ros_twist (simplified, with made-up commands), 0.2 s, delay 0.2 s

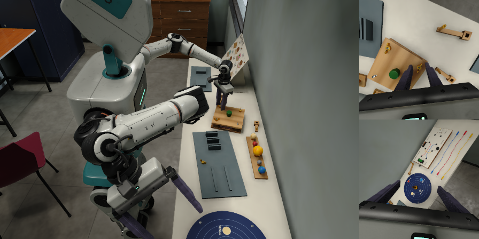R 312 -465 403, 55 -15 -82, -78 -42 -45, 128. L 492 430 59, 0 0 -100, -48 88 0, 43. Base. Camera 351 -745 986, -6 74 -67, 100 8 -1

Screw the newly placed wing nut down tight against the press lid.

right_twist: {linear: {x: 0.000, y: 0.000, z: 0.000}, angular: {x: 0.00, y: 0.00, z: 0.00}}
right_gripper: {position: 0.128}
left_twist: {linear: {x: -0.005, y: 0.002, z: 0.005}, angular: {x: 0.01, y: -0.01, z: 2.06}}
left_gripper: {position: 0.043}
cmd_vel: {linear: {x: 0.000, y: 0.000}, angular: {z: 0.00}}
